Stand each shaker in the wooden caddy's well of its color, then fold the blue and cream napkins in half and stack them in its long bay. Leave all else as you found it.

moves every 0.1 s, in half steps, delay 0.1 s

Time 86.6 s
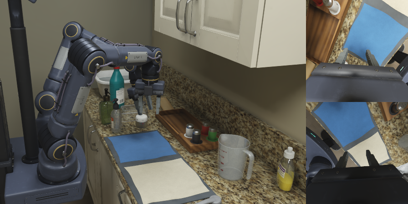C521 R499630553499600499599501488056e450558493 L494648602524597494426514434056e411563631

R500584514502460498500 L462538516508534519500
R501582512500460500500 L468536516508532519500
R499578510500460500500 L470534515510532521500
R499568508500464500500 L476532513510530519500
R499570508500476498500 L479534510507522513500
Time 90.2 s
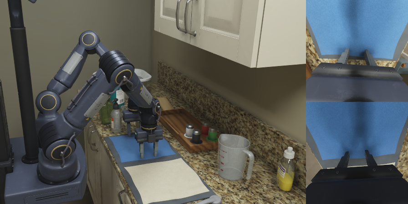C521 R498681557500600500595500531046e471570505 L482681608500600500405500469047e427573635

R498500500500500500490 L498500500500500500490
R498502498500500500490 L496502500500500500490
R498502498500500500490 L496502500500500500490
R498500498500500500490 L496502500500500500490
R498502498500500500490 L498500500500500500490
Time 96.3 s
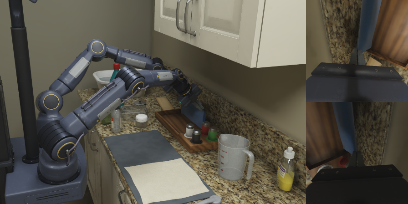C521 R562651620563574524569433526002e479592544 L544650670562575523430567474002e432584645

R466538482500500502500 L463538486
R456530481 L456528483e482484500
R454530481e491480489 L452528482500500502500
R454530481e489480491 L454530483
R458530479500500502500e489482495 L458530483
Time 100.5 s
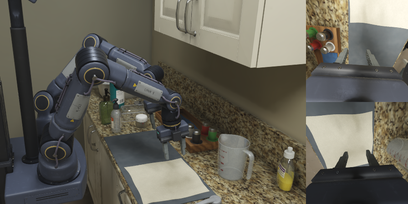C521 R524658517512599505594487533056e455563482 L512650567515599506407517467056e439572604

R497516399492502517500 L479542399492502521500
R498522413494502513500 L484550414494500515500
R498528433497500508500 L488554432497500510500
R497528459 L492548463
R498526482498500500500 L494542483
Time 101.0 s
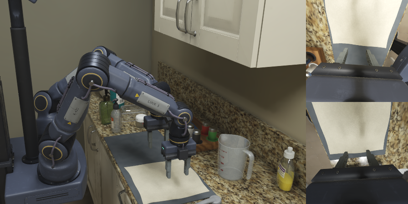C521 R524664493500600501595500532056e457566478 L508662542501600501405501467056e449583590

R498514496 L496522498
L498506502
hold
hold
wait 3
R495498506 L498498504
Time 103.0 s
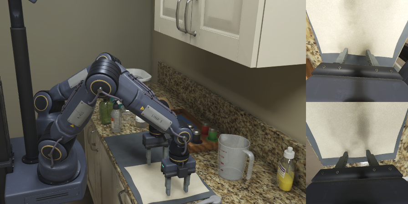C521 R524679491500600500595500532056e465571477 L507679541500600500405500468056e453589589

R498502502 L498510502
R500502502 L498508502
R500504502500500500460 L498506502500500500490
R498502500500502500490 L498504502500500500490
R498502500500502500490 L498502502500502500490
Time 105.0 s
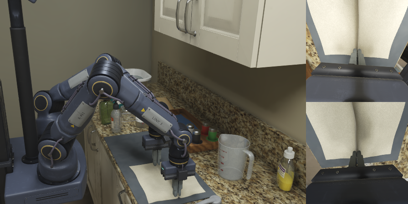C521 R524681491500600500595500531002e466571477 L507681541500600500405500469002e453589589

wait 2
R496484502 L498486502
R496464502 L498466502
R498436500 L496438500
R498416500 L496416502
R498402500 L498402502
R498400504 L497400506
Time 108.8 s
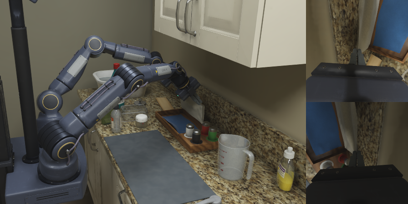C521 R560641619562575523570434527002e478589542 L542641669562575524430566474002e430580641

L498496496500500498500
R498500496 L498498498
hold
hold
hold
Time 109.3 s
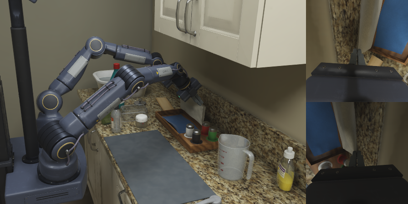C521 R561642619562575523570434527002e479590542 L543642670563574523430567474002e431580642

hold
hold
hold
R499498494 L498496496
L499496494
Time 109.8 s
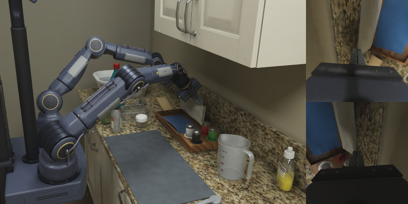C521 R561642619562575523570434527002e479590542 L543642670563574523430567474002e431580642

hold
hold
hold
hold
hold
R502516498500500498500 L500518500
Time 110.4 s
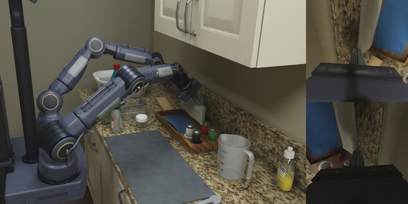C521 R561642619562575523570434527002e479590542 L543642669563574523430567474002e431580641

R504536498 L502538500
R502550498 L498552500
R495552493 L490554497
R477546487 L475548491
R462534484e495484487 L459536487500500500500
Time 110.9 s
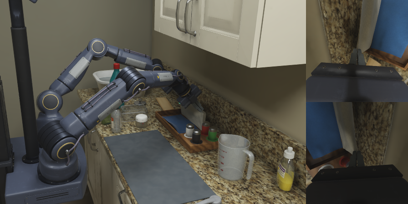C521 R562650619563574523569433527002e480592542 L543650670563574523430567474002e433582642

R454530481 L452528482
R454530479500502502500 L452528482500500502500
R456532479 L456530483
R460530481500500502500 L459530485500500502500
R466530484498500502500 L465532488
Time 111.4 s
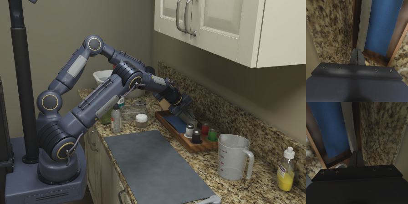C521 R551661615562575523570433526002e477586540 L532661666562575523430566474002e428577640

R471528487 L471530489500498502500
R475532487 L473530491
R479532490500500502500 L477530491500500502500
R481532490 L479530494
R483528492 L483528494500500502500
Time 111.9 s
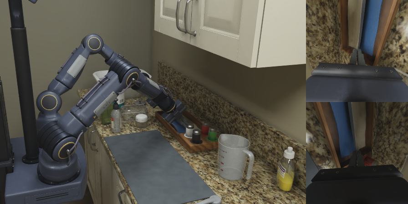C521 R544669612561576523571435527002e474584541 L525669663561576522429565473002e428576637

R489516493 L488516497
R494504495498500502526 L496504500502500502526
hold
hold
hold
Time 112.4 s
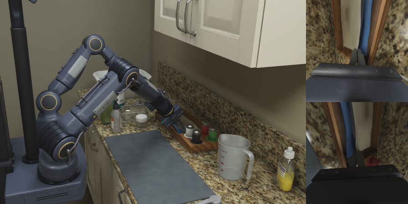C521 R542673611560577522572436527010e474584541 L523673662560577522428564474002e430576636

R498498500
hold
hold
hold
R491480495 L489480493
R481464492 L481464490
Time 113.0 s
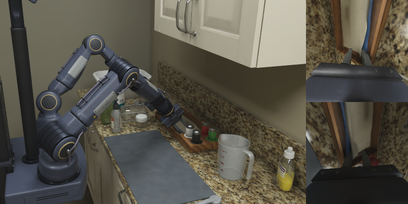C521 R542673611560577522572436527028e474584542 L523673662560577522428564474028e430576636

R474454495 L479452486
R479460504 L486460482
R493476523 L509476475
R503494543 L532494465
R508510553 L543510463
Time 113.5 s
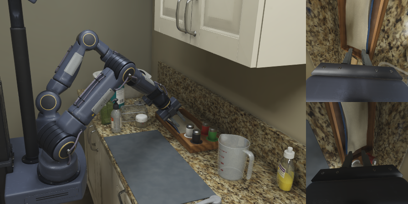C521 R538664612560577522572436527028e471580539 L520664659560577523428564474028e424571634

R509518547 L538518468
R504528533502500498500 L525528477
R500536514 L512536485
R500538504 L503538494
R500532500500500500500 L500532496
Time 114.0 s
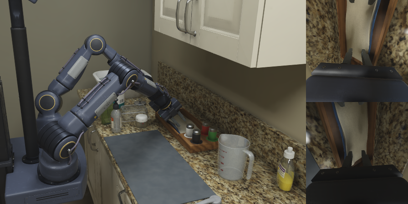C521 R540669623560576523572436527028e472588548 L528669652560577522428564473028e434575628

R500520498 L498518498
hold
hold
hold
hold
L498500498
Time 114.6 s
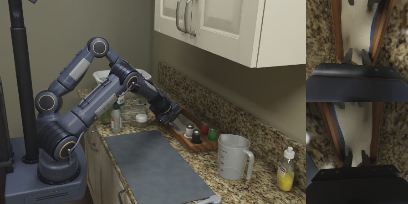C521 R540675623560576523572435527027e473590550 L529675652560577522428564474028e437577627

R493488495 L492488497
R481468490 L481468492
R465444486 L467444486
R450428482 L452430480
R438422479 L440424475
R432428474e469444458 L433428472
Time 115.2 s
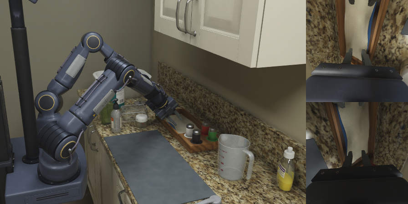C521 R534665621561576523571435527028e468582545 L523665650560577522428564474028e428569626

R433432472500500500540 L432432474500500500540
R438442475500500500540 L438442477500500500540
R448450480500500500540 L448452480500500500540
R460462483500502500540 L460462483500500500532
R475476489500502500535 L475476489
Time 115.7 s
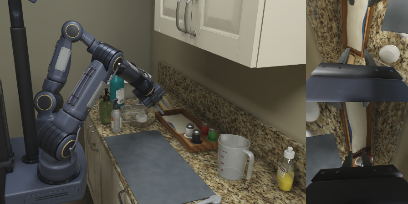C521 R517649615561576523571435527035e459569535 L507649643561576522428565474052e407559624

R489490495 L489488493
hold
hold
hold
hold
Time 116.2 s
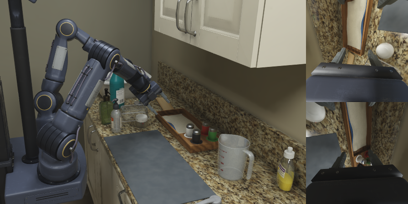C521 R514646614561576523571435526070e457567533 L504646642560576522428564474070e403558624

hold
hold
hold
hold
hold
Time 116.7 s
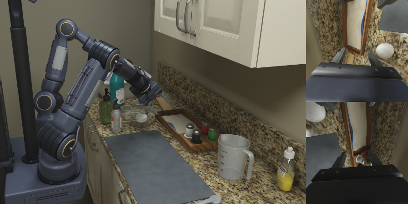C521 R514646614561576523571435526070e457567533 L504646642560576522428564474070e403558624

hold
hold
hold
hold
hold
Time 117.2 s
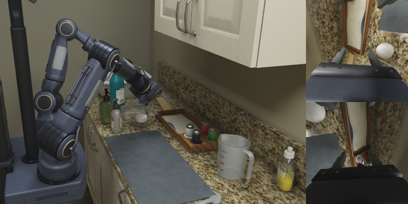C521 R514646614561576523571435526070e457567533 L504646642560576522428564474070e403558624

done
